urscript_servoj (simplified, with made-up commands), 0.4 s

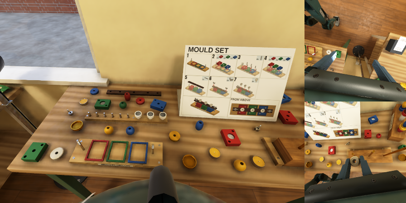R joints 106 117 -87 120 -83 75 -7, 330 -498 232, 54 10 -83, 18 -98 0, 28. L joints 116 10 72 106 62 95 59, 180 565 309, 0 0 -100, 0 100 0, 110. Torso joints 420. Base. Camera 111 4 501, 71 4 -70, 5 -100 0
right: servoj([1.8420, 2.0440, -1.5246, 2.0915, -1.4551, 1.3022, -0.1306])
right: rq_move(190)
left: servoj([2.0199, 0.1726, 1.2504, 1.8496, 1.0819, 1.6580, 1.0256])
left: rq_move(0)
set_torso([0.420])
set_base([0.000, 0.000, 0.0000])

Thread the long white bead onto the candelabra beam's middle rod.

right: servoj([1.8353, 2.0322, -1.5044, 1.9230, -1.4777, 1.3238, -0.1801])
right: rq_move(200)
left: servoj([2.0218, 0.1734, 1.2483, 1.8463, 1.0801, 1.6599, 1.0268])
set_torso([0.419])
